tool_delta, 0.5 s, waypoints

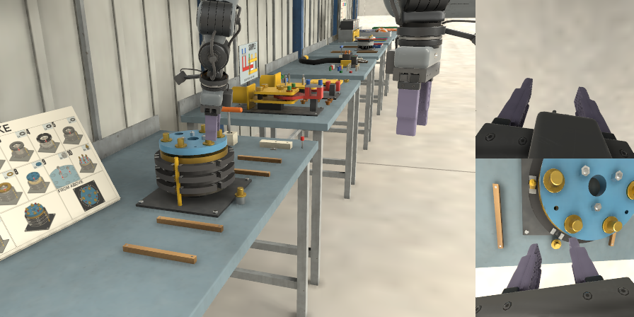R -75 304 1141, -8 97 24, 12 -23 97, 42. L 278 191 727, 0 100 0, 56 0 83, 64. Base. Camera 523, -1 32 95, 100 3 0

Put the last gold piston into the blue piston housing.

R464488513491502543500 L500500500 B500500500
